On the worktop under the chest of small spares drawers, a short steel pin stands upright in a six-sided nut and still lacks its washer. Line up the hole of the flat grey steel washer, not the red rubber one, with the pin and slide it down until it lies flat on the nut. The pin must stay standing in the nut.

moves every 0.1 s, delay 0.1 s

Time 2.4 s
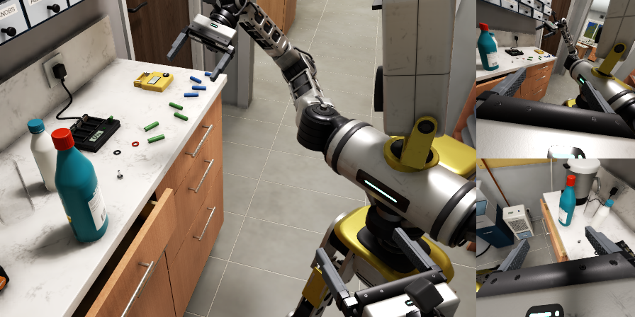C539 R476604468451550428413479545110e549631519 L547607341473507596596496527110e599664295

hold
R497502501500501499500
R493505502500503499491
R485511503501506497500
R477518505502509495490
R470524507502511493500
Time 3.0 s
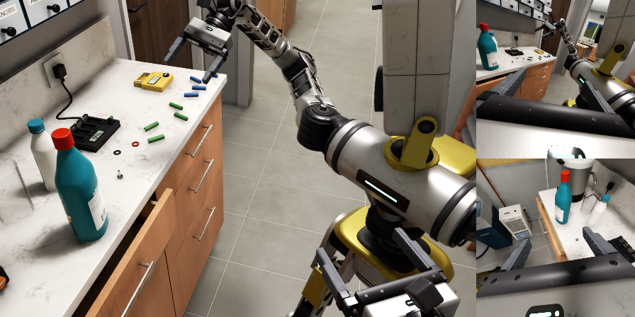C539 R471608469448552432416482550091e549630519 L547607341473507596596496527110e599664295

R465529510501514492488
R464531511502516491500
R465532511502516491488
R467533511502516491500
R468533512502516492488
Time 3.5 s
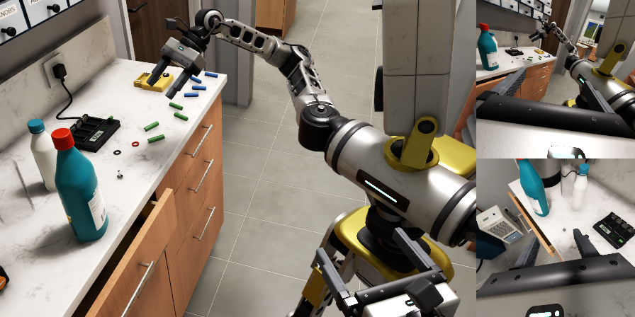C539 R452624474441563449430492571067e546624519 L547607341473507596596496527110e599664295

R470532511502516492500
R471532511502516491490e480491496
R472533510502516491500e477493495
R473533510502516492493e476494494
R475534510503516492500e475495493
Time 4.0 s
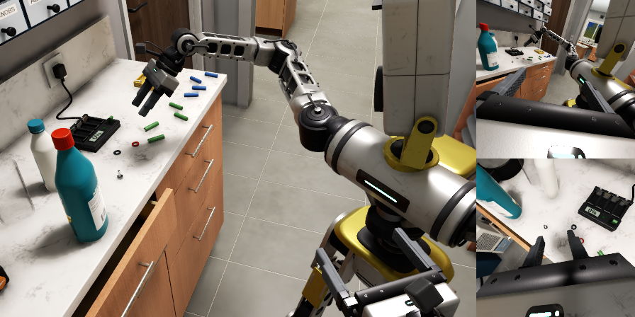C539 R436642480441575470454499589038e537619517 L547607341473507596596496527110e599664295

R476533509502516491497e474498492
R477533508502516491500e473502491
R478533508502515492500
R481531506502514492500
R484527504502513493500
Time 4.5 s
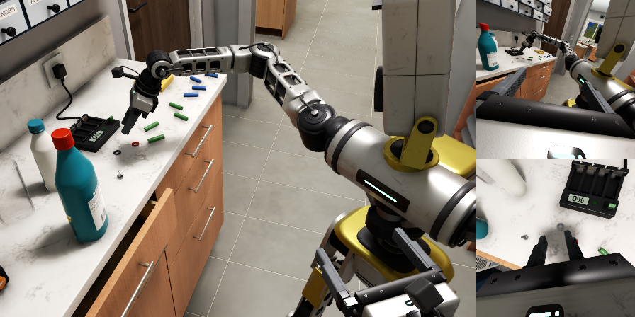C539 R423661484448585489481501598035e522619512 L547607341473507596596496527110e599664295

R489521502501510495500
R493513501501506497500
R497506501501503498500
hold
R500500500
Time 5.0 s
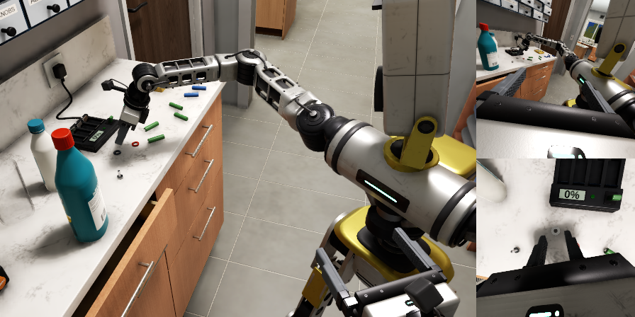C539 R418669485454589498495500600035e513622508 L547607341473507596596496527110e599664295

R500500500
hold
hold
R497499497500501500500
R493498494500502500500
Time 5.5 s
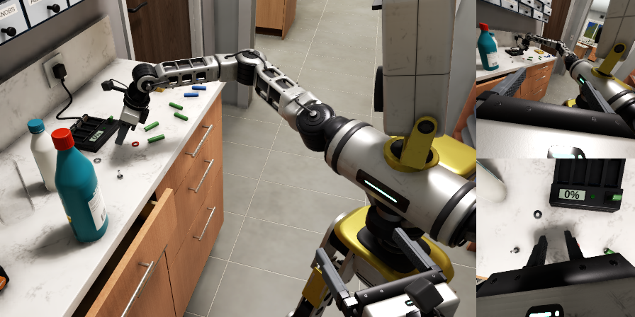C539 R418669485454589498495500600035e513622508 L547607341473507596596496527110e599664295

R487498489500505500500
R483499486500509500500
R480500482500509500500
R479501482500507501500
R484502487500505501500
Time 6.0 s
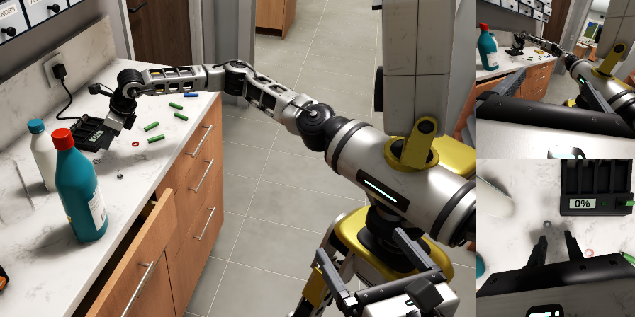C539 R410668478454589503507500600035e504628501 L547607341473507596596496527110e599664295

R491502492
R496500496
hold
hold
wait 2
R498504500
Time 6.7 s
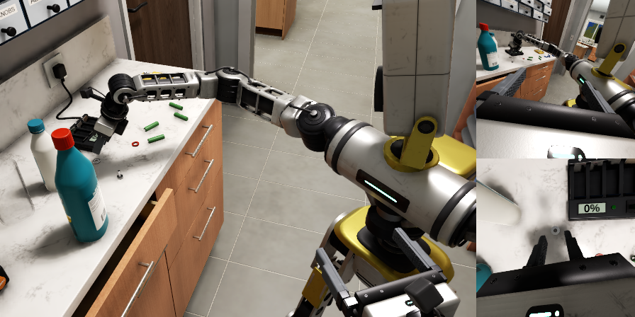C539 R406669475453588505510500599035e499631497 L547607341473507596596496527110e599664295

R495508500
R491514500
R489518500500501500500
R489519499
R491517500
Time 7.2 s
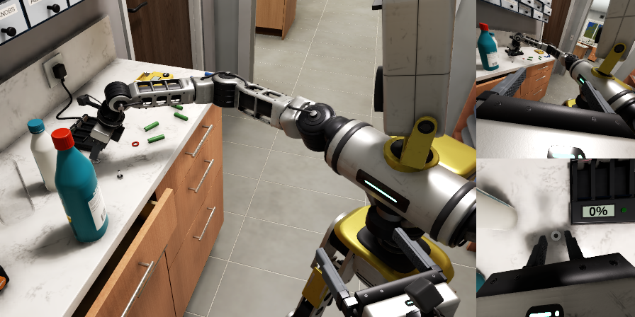C539 R402675475454588505511500599035e496633494 L547607341473507596596496527110e599664295

R495512500
R498507500
R499503500
hold
hold
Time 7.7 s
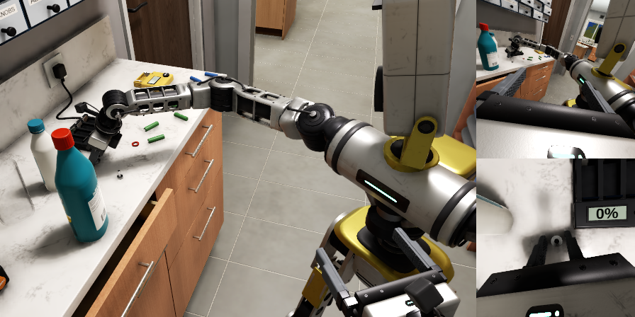C539 R400680475454588505511500599035e495635492 L547607341473507596596496527110e599664295

hold
hold
R500500500500501500465
hold
hold
R500501500
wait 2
R500496500
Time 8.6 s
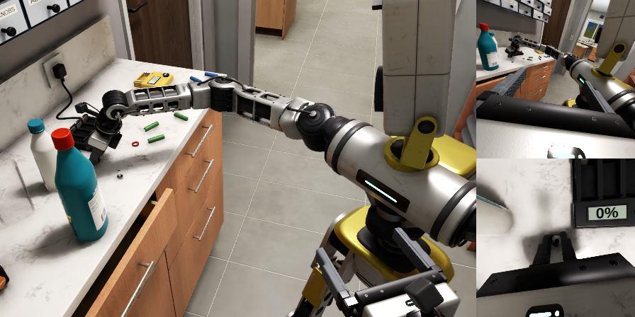C539 R400680475453588505512500599020e495635492 L547607341473507596596496527110e599664295

R501490499
R504482496500499500500
R510476492
R520476483500499500500
R528481476500498500500
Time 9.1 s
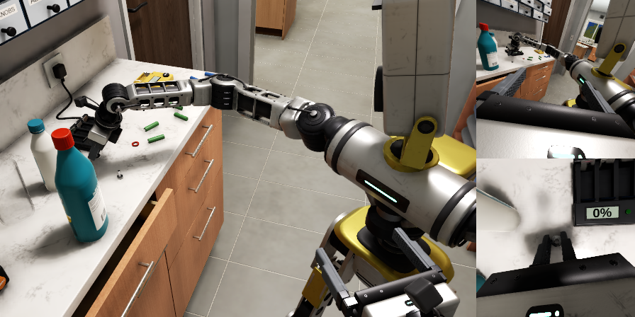C539 R402673473454588505511500599020e496633493 L547607341473507596596496527110e599664295

R533490472500497499500
R533499472500497499500
R528507477
R520511483499499499500
R511512491499499499500
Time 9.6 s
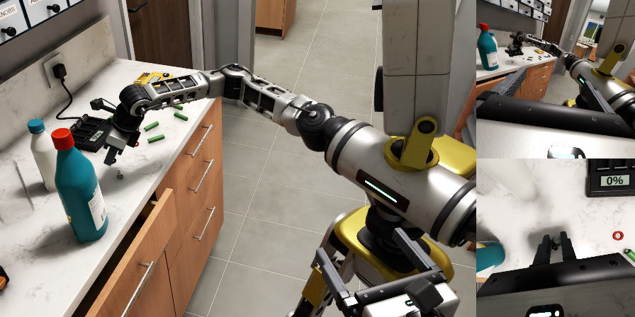C539 R418669459453588504507499600020e502629500 L547607341473507596596496527110e599664295

R504509496
R501505499
R500502500
hold
hold
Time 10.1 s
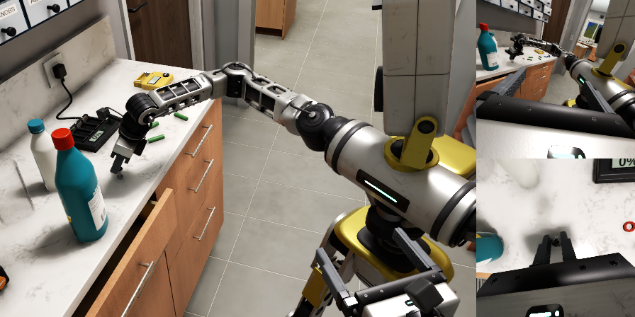C539 R421673457454589503506500600020e503629501 L547607341473507596596496527110e599664295

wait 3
R500501500
R500502500
R500503500
R500503500
hold
hold
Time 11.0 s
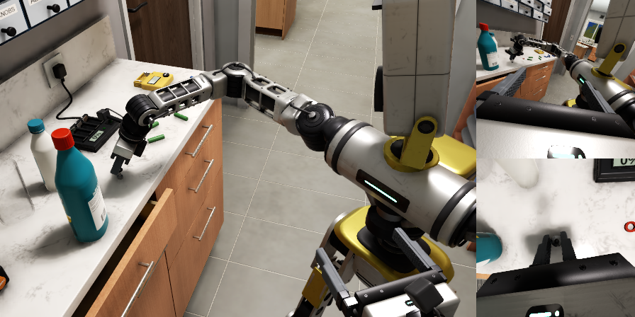C539 R421674457454589503506500600020e503629501 L547607341473507596596496527110e599664295

hold
hold
hold
R500499500
hold
hold
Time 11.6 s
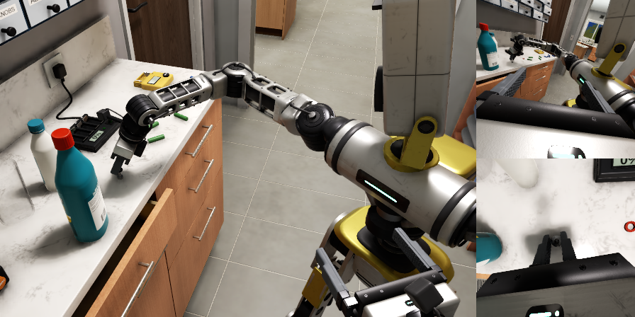C539 R421674457454589503506500600020e503629501 L547607341473507596596496527110e599664295

R500501500
hold
hold
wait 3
R500499500
hold
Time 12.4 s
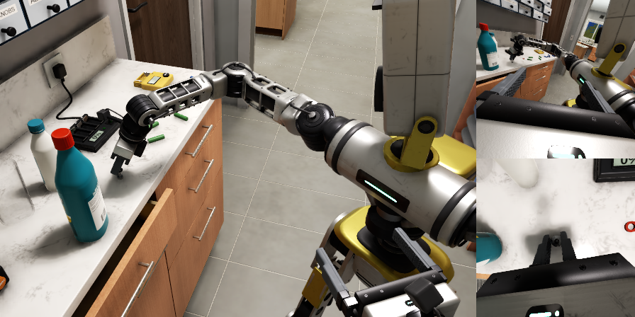C539 R421674457454589503506500600020e503629501 L547607341473507596596496527110e599664295

hold
R499501500
hold
R500501500
hold
hold
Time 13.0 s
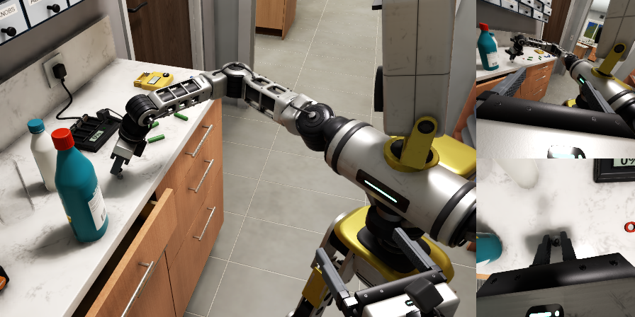C539 R421674457454589503506500600020e503629501 L547607341473507596596496527110e599664295

hold
R500499500
R501499500
hold
R500501500
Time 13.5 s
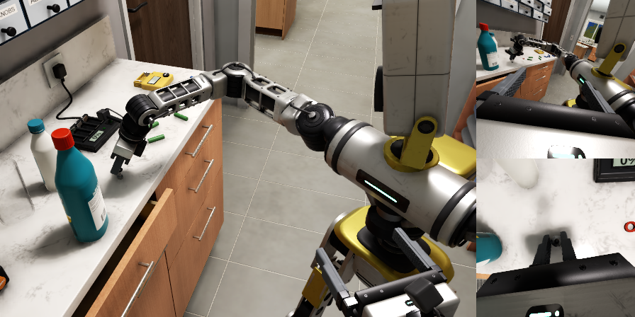C539 R421674457454589503506500600020e503629501 L547607341473507596596496527110e599664295

hold
R500501500
hold
hold
hold
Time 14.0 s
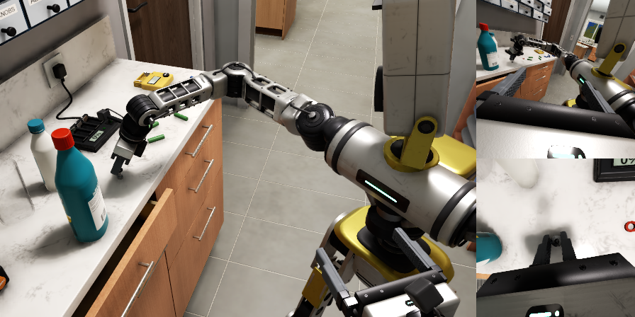C539 R421674457454589503506500600020e503628501 L547607341473507596596496527110e599664295

R500500500
R500499500
R500500500
R500501500
hold
hold
